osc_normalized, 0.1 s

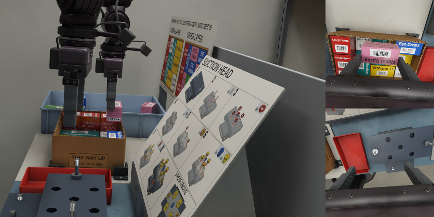R 408 -348 220, 0 0 -100, 0 -100 0, 110. L 464 26 165, 1 0 -100, 6 -100 0, 80. Base. Camera 491 -1118 409, 10 97 -22, 99 -8 9

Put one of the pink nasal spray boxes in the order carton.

[0.000, -0.002, -0.001, 0.000, 0.000, 0.000, -1.00, -0.003, 0.001, -0.042, 0.000, 0.000, 0.000, -0.36, 0.000, 0.000, 0.000]
